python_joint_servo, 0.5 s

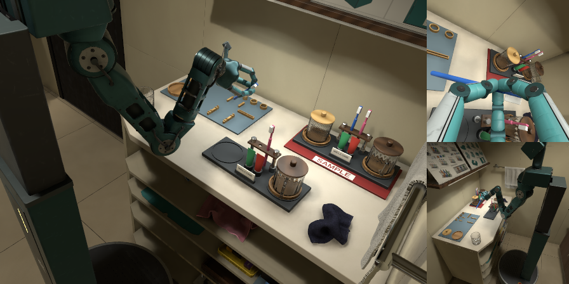R joints 21 23 135 40 -108 83, 554 -115 244, 80 -32 -51, -22 -94 25, 1, tips 0 -7 150, 6 3 149, -12 7 153. Torso joints 665. Base. Camera -263 -728 821, 57 52 -63, 72 -69 8
arm.servo_j([0.373, 0.408, 2.361, 0.695, -1.888, 1.454])
arm.gripper.move(0.001)
arm.move_thumb(0.000, -0.007, 0.150)
arm.move_index(0.006, 0.003, 0.149)
arm.move_middle(-0.012, 0.007, 0.153)
torso.move(0.665)
base.move(0.000, 0.000, 0.000)

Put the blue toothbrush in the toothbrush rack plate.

arm.servo_j([0.412, 0.212, 2.470, 0.317, -1.745, 0.839])
arm.gripper.move(0.000)
arm.move_thumb(0.000, 0.001, 0.146)
arm.move_index(-0.003, -0.002, 0.143)
arm.move_middle(0.006, -0.003, 0.142)
